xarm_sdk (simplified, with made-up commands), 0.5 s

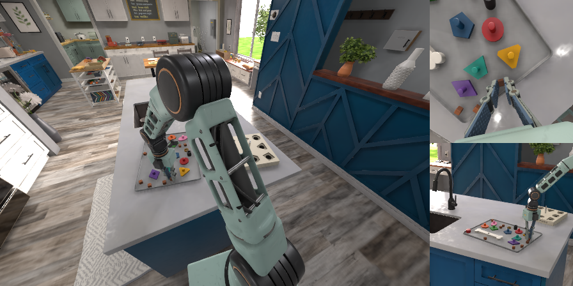R 478 207 38, 6 -3 -100, -47 -88 0, 16. Base. Head -16 41. Camera 1 112 629, 73 -20 -65, -27 -96 0
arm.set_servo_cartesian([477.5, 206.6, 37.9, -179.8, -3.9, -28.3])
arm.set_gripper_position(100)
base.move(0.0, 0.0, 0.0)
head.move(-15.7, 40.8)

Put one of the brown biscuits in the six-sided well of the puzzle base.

arm.set_servo_cartesian([477.9, 191.3, 64.4, -179.9, -3.9, -27.3])
arm.set_gripper_position(89)
base.move(0.0, -0.1, 0.0)
